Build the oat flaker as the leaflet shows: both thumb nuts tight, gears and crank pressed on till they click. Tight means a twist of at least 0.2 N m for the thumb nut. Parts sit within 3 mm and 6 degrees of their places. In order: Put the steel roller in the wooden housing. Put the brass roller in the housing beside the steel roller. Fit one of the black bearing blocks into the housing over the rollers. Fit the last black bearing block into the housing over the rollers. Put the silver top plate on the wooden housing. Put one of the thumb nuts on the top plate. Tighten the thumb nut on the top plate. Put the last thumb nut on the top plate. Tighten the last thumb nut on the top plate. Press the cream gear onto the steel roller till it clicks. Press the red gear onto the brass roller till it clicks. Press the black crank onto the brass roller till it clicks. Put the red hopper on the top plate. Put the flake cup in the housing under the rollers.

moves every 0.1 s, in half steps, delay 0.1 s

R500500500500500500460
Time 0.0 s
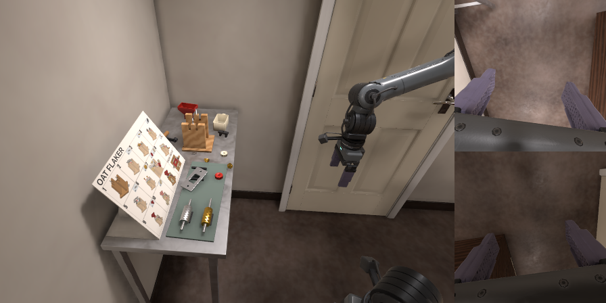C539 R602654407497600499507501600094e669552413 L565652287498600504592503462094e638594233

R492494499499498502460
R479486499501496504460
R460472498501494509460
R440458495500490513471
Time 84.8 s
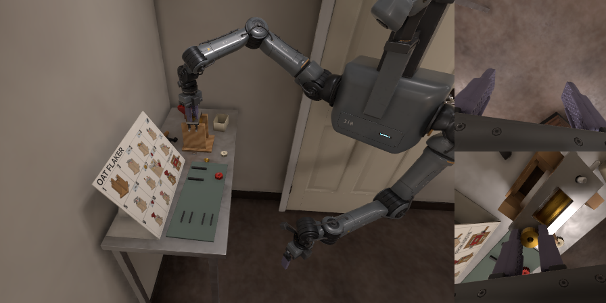C539 R464650496500600500577500564025e532565524 L572746377496600501587503550094e660687401

R501502503500608500500e502500501
R501502503500608500500e502500501
R501502503500608500500
R501502503500610500500e499502502
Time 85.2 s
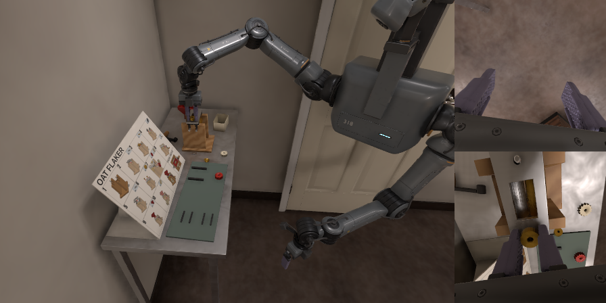C539 R464650496500600499599500486025e533565524 L572746377496600501587503550094e660687402

R501502503500610500500e501492496
R501502503501608498500e501498498
R503502503501608498500e498502499
R503502503501610498500e501498498
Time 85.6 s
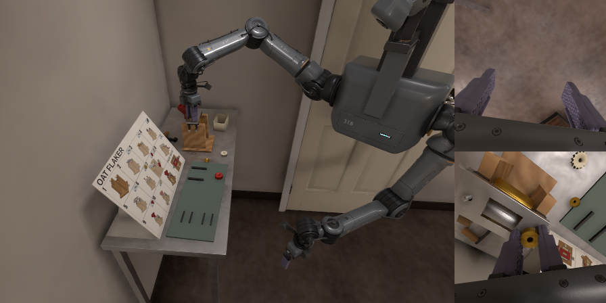C539 R464650496500600499556500417025e532565525 L572746377496600501587503550094e660687402

R503502503501602498510
R504502501500562500508
R504502501500520500500
R502502501501498498500
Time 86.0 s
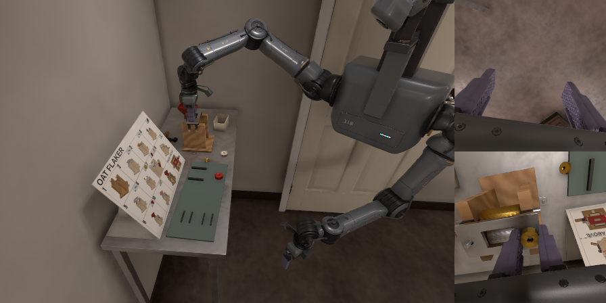C539 R464651496500600500491500400030e532567526 L572746377496600501587503550094e660687402

R498500499500482500500
R498498499500442500500e507482488
R500500500500404500500
R500500500500388500500
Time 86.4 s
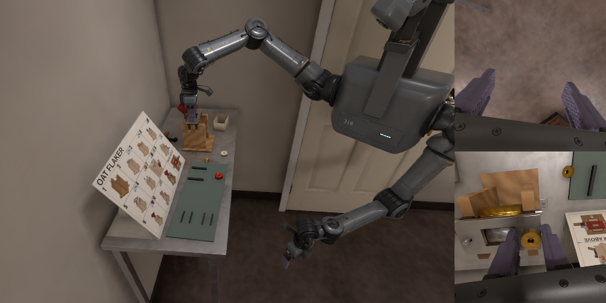C539 R464651496500600500510500401033e533565524 L572746377496600501587503550094e660687402

R500500500500386500500
R500498500500386500500
R500500500500386500500e511470474
R500500500500386500500
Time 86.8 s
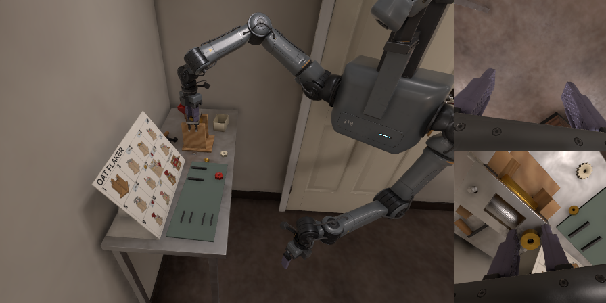C539 R464651496500600500582500443033e535560520 L572746377496600501587503550094e660687402

R500500500500386500500
R500500500500386500500e508484484
R500500500500386500500e504494495
R500500500500386500500e501500503
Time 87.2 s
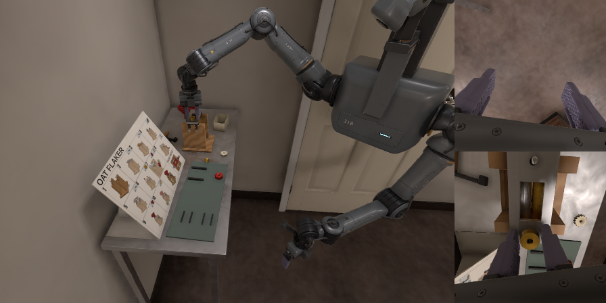C539 R464651496500600500597500526033e537554515 L572746377496600501587503550094e660687402

R500500500500386500500e501500503
R500500500500386500500e502498501
R500500500500386500500e503498499
R500500500500386500500e503498499
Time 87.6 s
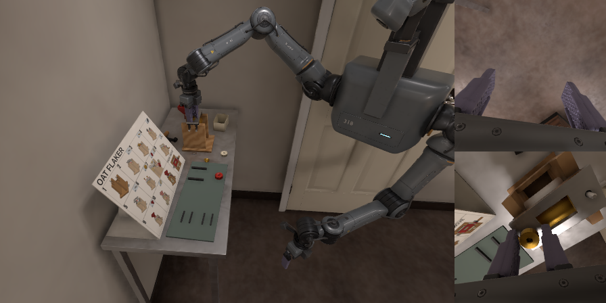C539 R464651496500600500542500591033e537554515 L572746377496600501587503550094e660687401

R500500500500386500500e502498501
R500500500500384500500e500500500
R500500500500384500500e500500500
R500500500500386500500e500500500
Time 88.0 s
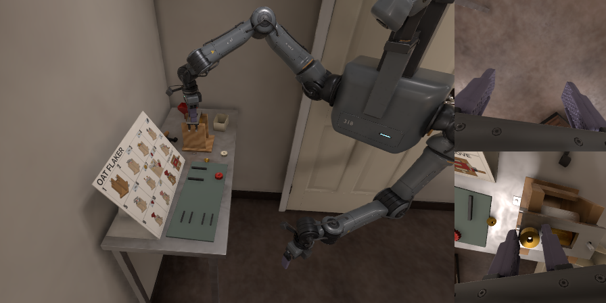C539 R464651496500600500457500591033e537554515 L572746377496600501587503550094e660687402

R498500499500386500500e500500500
R500500500500386500500e499502502
R500500500500386500500e499502504
R500500500500386500500e502496494
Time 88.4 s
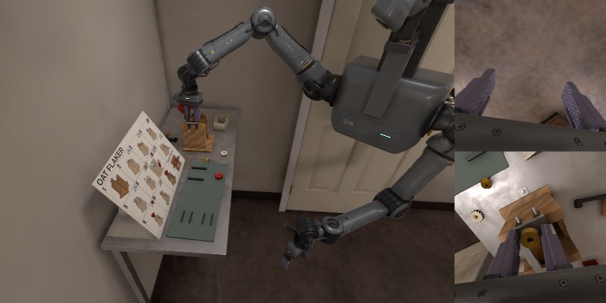C539 R464651496500600500403500526033e537554515 L572746377496600501587503550094e660687402

R500500500500386500500
R500500500501386498500
R500498500500392500487
R500500500500434500500
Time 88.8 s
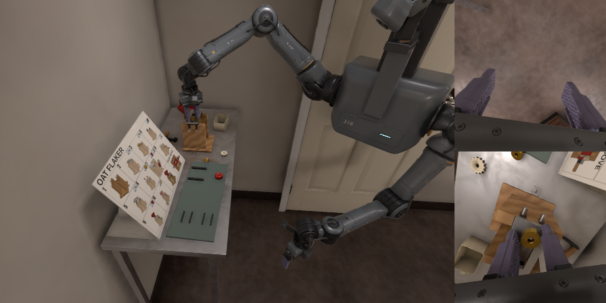C539 R464651496500600500418500443033e538551511 L572746377496600501587503550094e660687402

R500500500500476500500
hold
hold
hold
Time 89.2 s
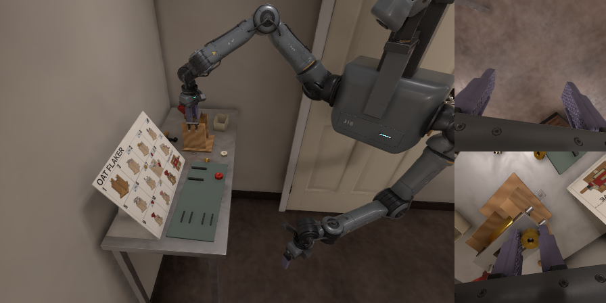C539 R464651496500600500439500421025e539550508 L572746377496600501587503550094e660687402

hold
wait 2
R501500503500548500500
R501500503500596500500
R502500501500614500500e489522536
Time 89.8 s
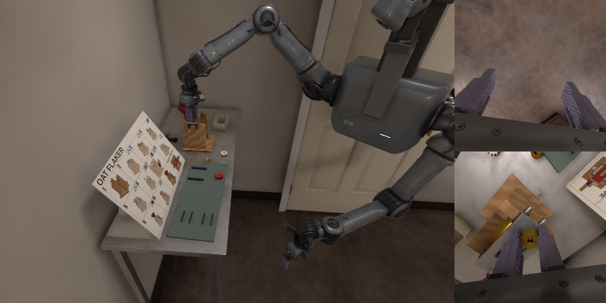C539 R464651496500600500428500430025e539551509 L572746377496600501587503550094e660687402

R502500501500614500500
R502500501500614500500
R502500501500614500500
R501500503500614500500
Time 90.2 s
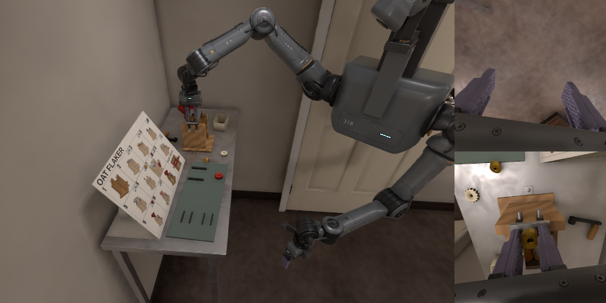C539 R464651496500600500400500510025e536555516 L572746377496600501587503550094e660687402

R501500503500614500500
R502500501500614500500
R502500501500614500500
R502500501500614500500
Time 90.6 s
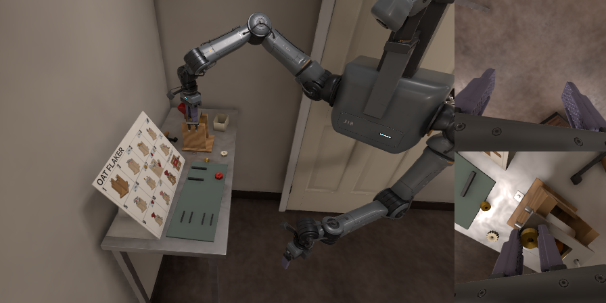C539 R464651496500600500443500582025e534561521 L572746377496600501587503550094e660687402

R501500503500614500500
R501500503500616500500e496514511
R501500503500616500500e501502503
R502500501500614500500e501500503
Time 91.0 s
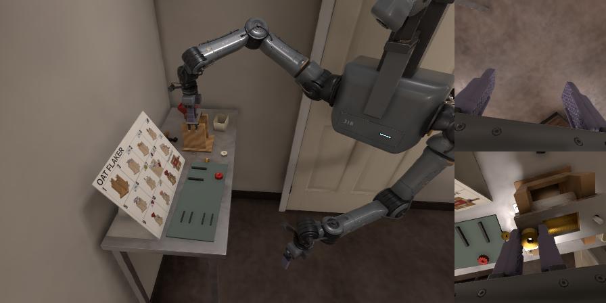C539 R464651496500600500527500596025e532566524 L572746377496600501587503550094e660687401

R502500501500614500500e501502504
R501500503500614500500e501500503
R501500503500614500500e503496499
R501500503500614500500e502498501
